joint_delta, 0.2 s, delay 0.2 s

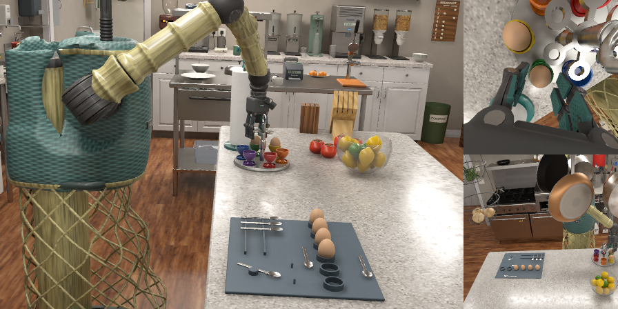R joints 130 -17 57 94 -43 -52 130, 541 345 107, -1 0 -100, -75 -66 0, 50. Torso joints 686. Base. Camera 750 -1898 665, -13 95 -28, 99 15 4

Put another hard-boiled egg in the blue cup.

R546545554490530420479500 T501 B500500500
